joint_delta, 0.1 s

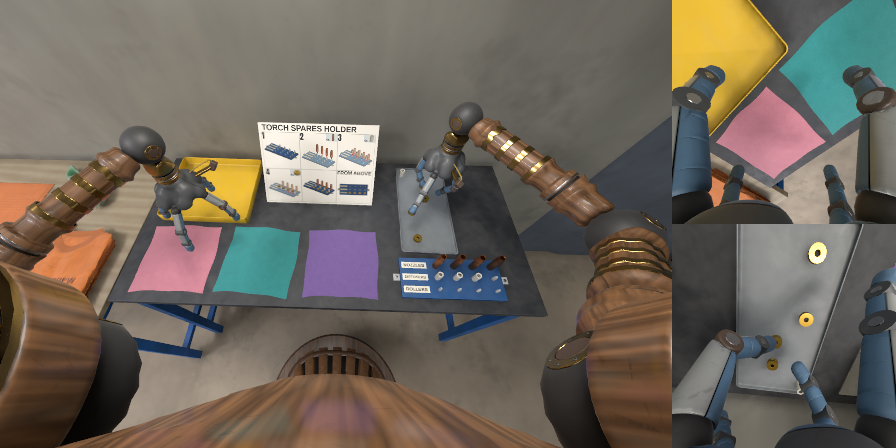R joints 54 65 -89 93 65 -93 -15, 702 -319 123, -1 0 -100, 60 80 0, 38, tips 0 -28 179, 137 0 165, 0 29 179, -146 0 158. L joints 84 67 -95 119 67 -97 125, 528 442 168, 0 0 -100, 0 -100 0, 195, tips 0 110 179, 110 0 179, 0 -110 179, -110 0 179. Torso joints 469. Base. Camera 105 3 847, 51 2 -86, 3 -100 0

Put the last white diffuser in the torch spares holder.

R466502513463491508533500i506500495m500500501r500500500 L500500501500501500500500 B500500500
